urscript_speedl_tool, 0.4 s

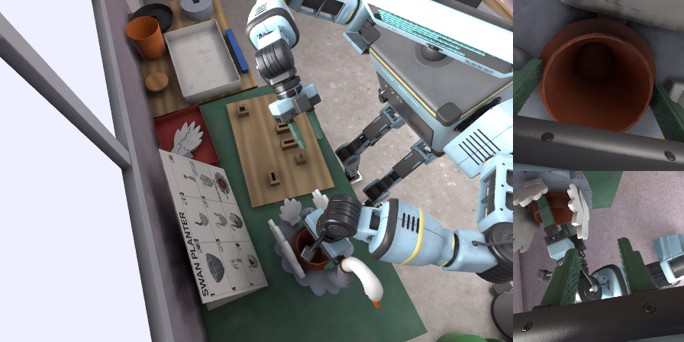R 101 666 388, 41 65 -64, 84 1 55, 40. L 113 830 155, -17 98 -11, -54 1 84, 110. Base. Camera 992, -5 91 41, 100 5 0

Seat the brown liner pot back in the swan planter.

speedl(in_tool([0.000, 0.000, 0.000, 0.00, 0.00, 0.00]), a=5) # right
rq_move(162) # right
speedl(in_tool([0.024, 0.020, -0.127, 0.00, 0.01, 0.00]), a=5) # left
rq_move(0) # left
set_base([0.000, 0.000, 0.000])
